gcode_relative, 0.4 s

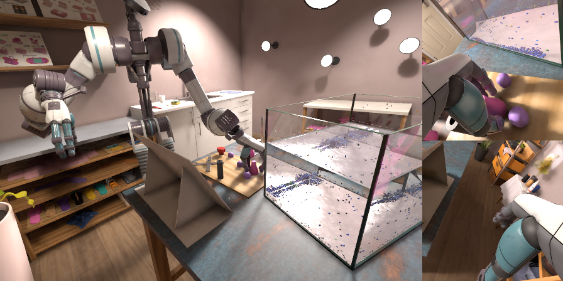R 447 -362 252, 0 0 -100, 100 0 0, 119, tips 21 -14 152, 30 130 154, 6 130 155. L 650 314 37, 0 0 -100, -51 -86 1, 44, tips 22 -26 153, 30 -90 155, 6 -91 155. Camera 1262 -199 470, -84 42 -34, 47 88 -7

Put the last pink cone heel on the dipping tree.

T2 G91 G1 X0.0 Y0.0 Z0.0 A0.0 B0.0 C0.0 S31.1
T2 M100 (thumb) 0.1 -2.6 0.0
T2 M100 (index) 0.0 4.8 0.0
T2 M100 (middle) -0.5 7.2 0.0
